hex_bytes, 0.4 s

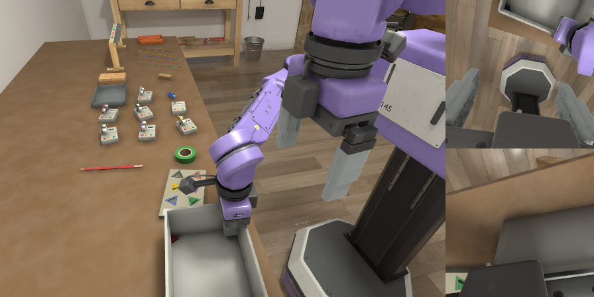R 28 497 358, 0 100 0, 18 0 -98, 0. L 115 221 263, 0 100 0, -35 0 94, 94. Camera 520, 1 61 79, 100 -2 0

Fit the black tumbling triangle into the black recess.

7E18428007F2802802FFD800800800800800800000
